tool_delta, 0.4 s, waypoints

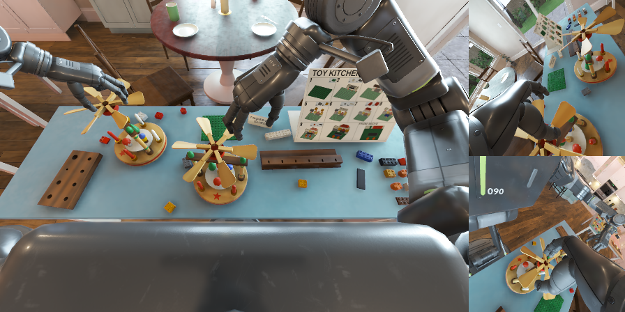R 43 288 222, 1 100 0, -93 0 -38, 59, tips 15 10 125, 24 84 126, 6 84 125, -10 40 66, -22 39 60. L -378 372 375, 0 100 1, -90 0 -43, 74, tips 15 -2 125, 24 -92 126, 6 -92 126, -10 -40 66, -21 -39 60. Base. Head 0 62. Camera 705, 0 88 47, 100 0 0

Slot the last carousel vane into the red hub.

done
